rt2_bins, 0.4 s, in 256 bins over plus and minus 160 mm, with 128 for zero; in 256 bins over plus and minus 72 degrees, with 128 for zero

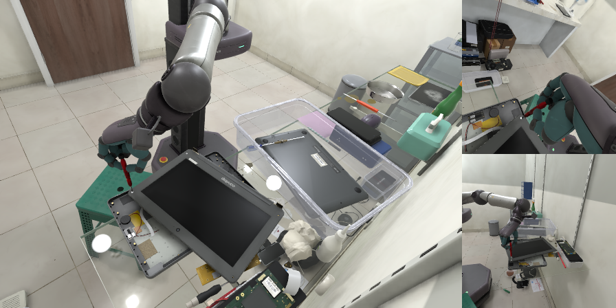R 504 -563 94, 1 -8 -100, -79 -61 4, 0, tips 18 35 107, 19 55 108, 7 45 63, -11 44 56, -22 42 51. Camera 878 -664 503, -48 53 -70, 65 75 12

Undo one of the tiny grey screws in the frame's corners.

0 128 128 127 128 128 128 255 128 128 128 128 128 128 128 128 128 128 128 128 128 128 128
